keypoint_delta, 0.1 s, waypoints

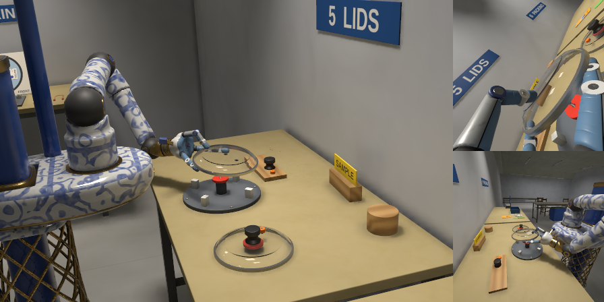R -87 498 1476, 82 -19 -54, 16 98 -10, 114, tips 0 8 129, 81 50 141, -78 49 142. Base. Camera 667, -2 33 94, 100 7 0

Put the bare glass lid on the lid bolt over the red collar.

R482549512500503500500493500t500514482i496487505m503488505 B500500500
